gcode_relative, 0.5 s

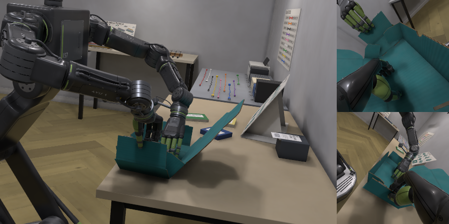R 445 -190 887, -2 15 -99, -1 99 15, 0, tips 15 38 124, 22 51 125, 5 52 124, -13 51 122, -28 51 110. L 479 35 777, 2 0 -100, 0 100 0, 57, tips 15 -11 124, 21 -84 125, 4 -83 125, -12 -83 122, -28 -85 110. Base. Camera 764 -1269 1293, -22 94 -26, 96 25 11

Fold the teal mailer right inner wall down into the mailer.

T1 G91 G1 X-0.8 Y61.5 Z15.2 A-10.1 B0.2 C-0.1 S0.0
T1 M100 (ring) 0.4 1.0 0.4
T2 G91 G1 X0.2 Y1.1 Z-0.2 A0.0 B0.0 C0.0 S55.2
T2 M100 (index) 0.2 0.6 0.9
T2 M100 (middle) 0.0 0.1 1.0
